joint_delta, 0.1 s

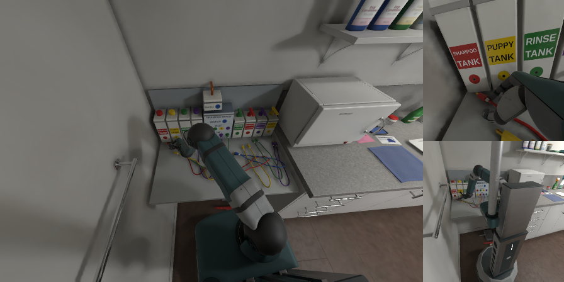R joints -25 67 87 -32 64, 692 336 865, 26 72 -64, 93 -36 -3, 15, tips 15 26 124, 15 68 125, 6 44 74. Torso joints 712. Base. Head -10 49. Camera 17 160 1661, 64 -11 -76, -17 -99 0

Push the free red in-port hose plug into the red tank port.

R498512487496487501t500500500i500500500m500500499 B500500500 E499500
